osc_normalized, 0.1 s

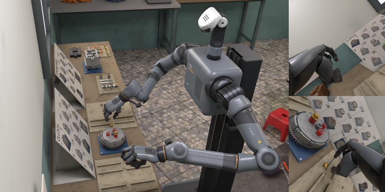R 517 -180 68, 15 -28 -95, 96 29 7, 17, tips 17 23 124, 26 70 125, 6 44 75, -13 40 67. L 529 306 198, 64 -12 -75, -74 14 -66, 13, tips 17 -26 108, 26 -67 110, 6 -44 75, -13 -40 67. Base. Camera 731 1221 1154, -23 -80 -55, -97 25 4

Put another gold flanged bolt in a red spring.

[0.002, 0.004, -0.009, -0.038, -0.012, -0.131, 0.63, 0.000, 0.000, 0.000, 0.000, 0.000, 0.000, 0.000, 0.000, 0.000, 0.000, 0.000, 0.000, 0.000, 0.000, 0.000, 0.000, 0.000, 0.000, 0.72, 0.000, 0.000, 0.000, 0.000, 0.000, 0.000, 0.000, 0.000, 0.000, 0.000, 0.000, 0.000, 0.000, 0.000, 0.000]
